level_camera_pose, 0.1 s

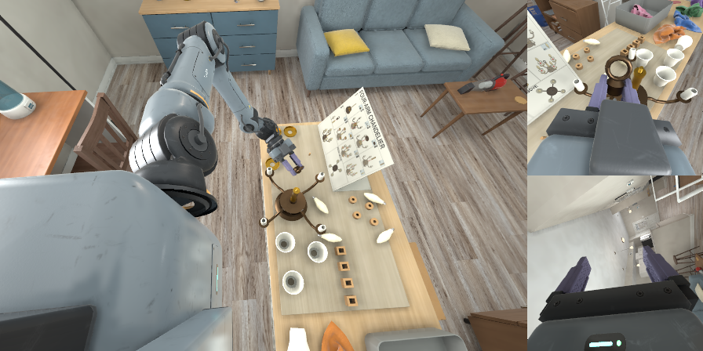R 452 241 -420, 98 -18 3, 16 95 26, 94. L 134 701 375, 62 39 -68, -77 14 -62, 29. Base. Head 85 63. Camera 1723, 0 89 45, 100 0 0
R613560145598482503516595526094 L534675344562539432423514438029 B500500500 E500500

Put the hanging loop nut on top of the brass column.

L533671339563518425423507437000
